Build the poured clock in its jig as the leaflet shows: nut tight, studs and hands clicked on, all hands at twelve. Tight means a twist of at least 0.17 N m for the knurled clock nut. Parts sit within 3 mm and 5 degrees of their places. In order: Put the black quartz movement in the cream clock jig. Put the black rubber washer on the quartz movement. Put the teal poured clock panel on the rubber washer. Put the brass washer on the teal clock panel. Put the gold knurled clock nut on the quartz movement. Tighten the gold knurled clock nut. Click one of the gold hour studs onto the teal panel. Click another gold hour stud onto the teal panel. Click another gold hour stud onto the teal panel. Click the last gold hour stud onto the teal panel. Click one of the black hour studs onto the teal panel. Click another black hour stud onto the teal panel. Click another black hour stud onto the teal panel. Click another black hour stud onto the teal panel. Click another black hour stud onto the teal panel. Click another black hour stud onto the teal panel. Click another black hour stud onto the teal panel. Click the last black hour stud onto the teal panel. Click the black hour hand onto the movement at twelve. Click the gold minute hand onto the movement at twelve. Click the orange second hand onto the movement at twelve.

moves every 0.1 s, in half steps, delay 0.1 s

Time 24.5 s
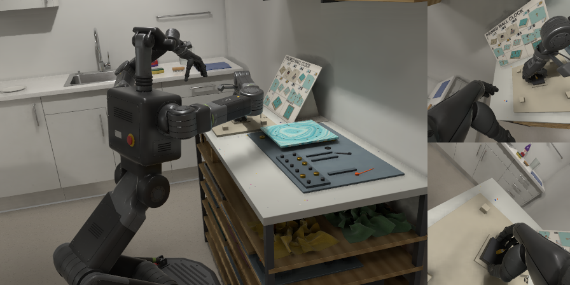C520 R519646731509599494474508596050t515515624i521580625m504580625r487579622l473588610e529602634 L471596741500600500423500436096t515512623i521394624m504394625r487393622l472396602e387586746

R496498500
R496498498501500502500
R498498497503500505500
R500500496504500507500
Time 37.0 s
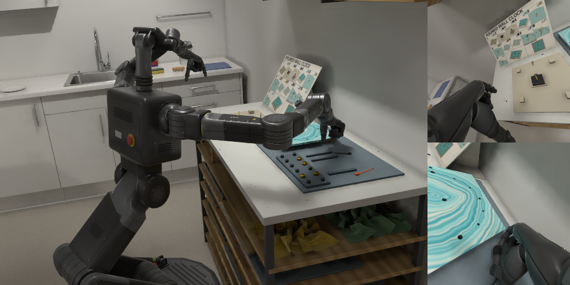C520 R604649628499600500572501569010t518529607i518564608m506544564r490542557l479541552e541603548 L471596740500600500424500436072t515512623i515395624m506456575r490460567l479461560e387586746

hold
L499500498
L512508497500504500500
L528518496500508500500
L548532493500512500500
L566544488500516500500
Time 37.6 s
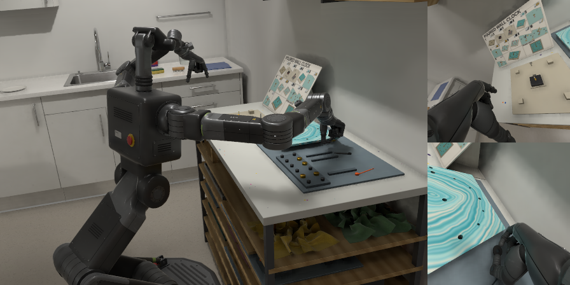C520 R604649628499600500572500569010t518529607i518564608m506544564r490542557l479541552e541603548 L474598740500600500422500438072t515512623i515395624m506456575r490460566l479461560e389587746

L578554488500520500500
L582556487501520497500
L582558487501520497500
L584556486501522497500
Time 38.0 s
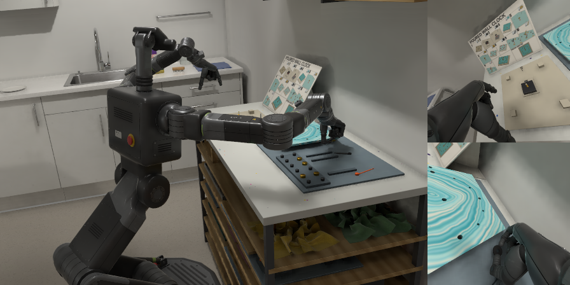C520 R604649628499600500572501569010t518529607i518564608m506544564r490542557l479541552e541603548 L490609738499600500414499449072t515512623i515395624m506456575r490460566l479461560e399591747

L582556487502522499500
L582558487502520499500
L582560487501520497500e559524488
L578562488501520497500
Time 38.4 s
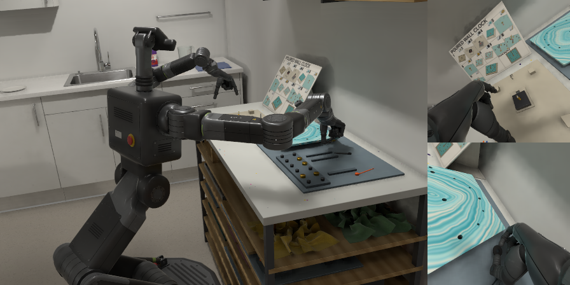C520 R604649628499600500572500569010t518529607i518564608m506544564r490542557l479541552e541603548 L508621735499600500407499463072t515512623i515395624m506456575r490460566l479461560e413597746

L567566490499518498500
L555568493499514498500
L531560497501508497500
L509544499
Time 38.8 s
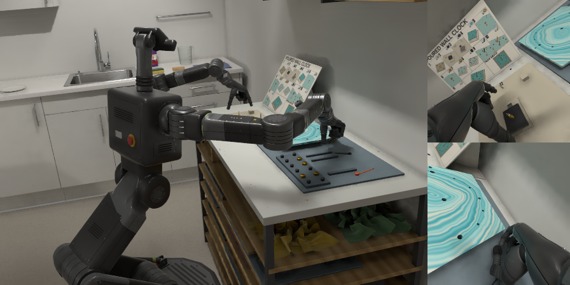C520 R604649628499600500572500569010t518529607i518564608m506544564r490542557l479541552e541604548 L523636732499600499403499475072t515512623i515395624m506456575r490460566l479461560e424603742

L498520501
hold
hold
hold
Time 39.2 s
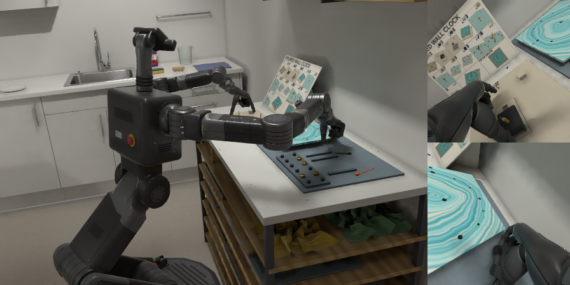C520 R604649628499600500572500569010t518529607i518564608m506544564r490542557l479541552e541604547 L525642732500600500403500476072t515512623i515395624m506456575r490460566l479461560e424607742

hold
L496498500
L494496502
hold
R497496499
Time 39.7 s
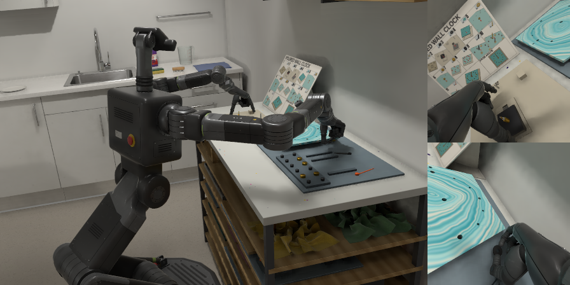C520 R604649628499600500572501569010t518529607i518564608m506544564r490542557l479541552e541604547 L525642732500600500403500476072t515512623i515395624m506456575r490460566l479461560e424607742

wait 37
L496506500
L496512500
L496516500
L496516500
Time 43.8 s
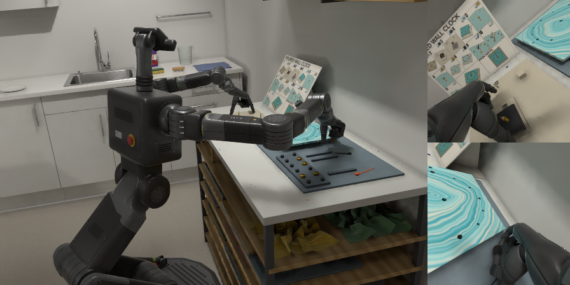C520 R604649628499600500572501569010t518529607i518564608m506544564r490542557l479541552e541604547 L524643732500600500403500476072t515512623i515395624m506456575r490460566l479461560e424607742

L497516499
L497512499
L500508500
L500504500
